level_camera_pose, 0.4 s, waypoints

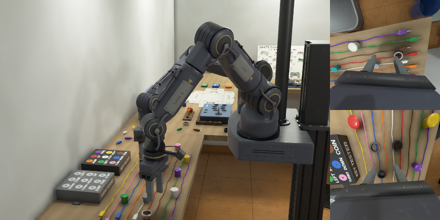R -68 579 1342, 0 100 1, 98 0 -20, 51. L -40 580 1062, 0 100 0, -45 0 -89, 51. Base. Camera 640, 0 28 96, 100 2 0
R483645586500600501598500480051 L490645515500600500455500411051 B500500500

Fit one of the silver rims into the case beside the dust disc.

R483644586499600500598500480051 L490645516500600500455500411052 B516549500
